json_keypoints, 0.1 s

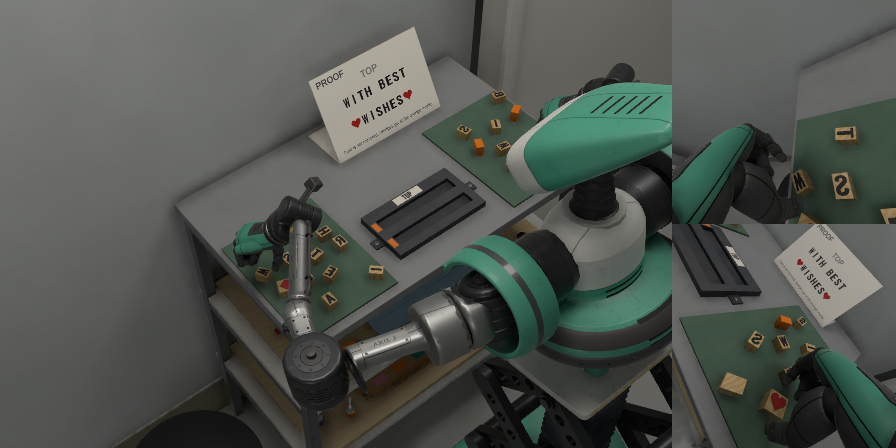R 403 -328 890, -1 0 -100, 87 50 -1, 29, tips 15 16 124, 15 77 125, 6 43 74, -10 40 66, -22 39 60. L 523 368 911, 0 1 -100, -87 -49 -1, 28, tips 15 -17 125, 15 -77 125, 6 -43 74, -10 -40 66, -21 -39 60. Base. Camera -522 901 2315, 55 -38 -75, -61 -79 -5
{"right": {"points": [404.4, -328.4, 1009.9, 381.6, -340.6, 890.2, 424.2, -316.3, 889.7], "thumb": [15.1, 16.5, 124.5], "index": [15.4, 77.5, 125.4], "middle": [6.4, 43.4, 74.2], "ring": [-9.6, 40.4, 66.2], "little": [-21.6, 39.0, 59.8]}, "left": {"points": [522.7, 367.4, 1031.1, 502.0, 356.4, 911.0, 544.1, 380.2, 911.3], "thumb": [15.2, -17.0, 124.6], "index": [15.4, -77.5, 125.4], "middle": [6.4, -43.3, 74.2], "ring": [-9.7, -40.0, 66.0], "little": [-20.9, -39.4, 59.6]}, "base": [0.0, 0.0, 0.000]}

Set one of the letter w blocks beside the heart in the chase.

{"right": {"points": [404.5, -328.4, 1000.6, 381.8, -340.6, 880.9, 424.3, -316.3, 880.4], "thumb": [15.3, 16.9, 124.7], "index": [15.4, 77.7, 125.5], "middle": [6.4, 43.4, 74.9], "ring": [-9.7, 40.6, 66.3], "little": [-21.3, 39.3, 60.1]}, "left": {"points": [522.8, 367.3, 1031.0, 501.9, 356.2, 910.9, 544.2, 380.2, 911.2], "thumb": [15.4, -16.7, 124.7], "index": [15.4, -77.7, 125.5], "middle": [6.4, -43.4, 74.9], "ring": [-9.8, -40.8, 65.7], "little": [-20.7, -39.4, 59.7]}, "base": [0.1, -0.3, 0.000]}
